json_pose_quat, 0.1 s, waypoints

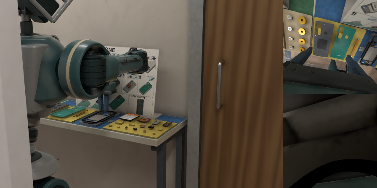R 506 53 31, 0 0 -100, 0 -100 0, 17. L 426 261 118, 0 0 -100, 1 -100 0, 110. Base. Camera -867 -924 527, 84 48 -25, 49 -87 -1
{"right": {"position": [0.506, 0.053, 0.031], "rotation": [0.001, 1.000, -0.001, -0.001], "gripper": 0.017}, "left": {"position": [0.426, 0.261, 0.118], "rotation": [0.001, -1.000, -0.003, -0.002], "gripper": 0.110}, "base": [0.000, 0.000, 0.000]}

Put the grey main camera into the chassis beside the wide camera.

{"right": {"position": [0.506, 0.052, 0.030], "rotation": [0.001, 1.000, 0.005, 0.002], "gripper": 0.021}, "left": {"position": [0.427, 0.260, 0.119], "rotation": [0.000, -1.000, 0.000, 0.000]}}
